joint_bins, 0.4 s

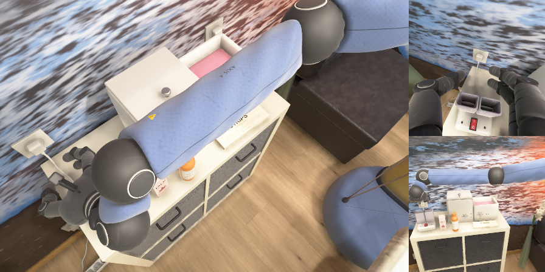R joints 65 44 -55 57 -60 -80 -131, 999 -776 227, 21 -81 -54, -96 -28 4, 50, tips 0 -37 177, 15 35 178, -15 35 178. Torso joints 754. Camera 901 -437 802, -31 -33 -89, -75 66 2

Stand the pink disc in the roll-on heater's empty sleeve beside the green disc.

128 130 159 122 97 149 132 83 128 128 128 128 128 128 128 128 128 128
